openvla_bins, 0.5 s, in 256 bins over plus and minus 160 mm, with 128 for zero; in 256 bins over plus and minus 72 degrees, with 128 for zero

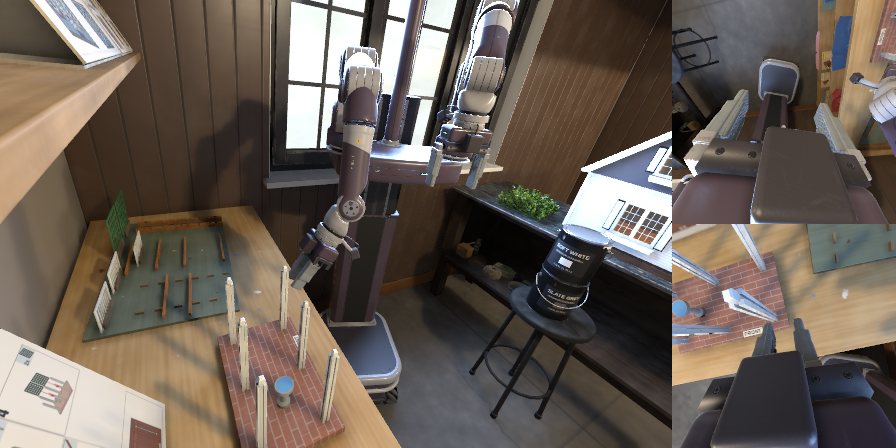R -98 136 737, -59 79 15, -40 -45 80, 28. L 270 -100 703, -11 88 46, -98 -3 -17, 94. Base. Camera 1448, 11 -88 -46

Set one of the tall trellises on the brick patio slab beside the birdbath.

75 76 179 124 160 131 84 127 128 128 128 128 128 255 128 128 128
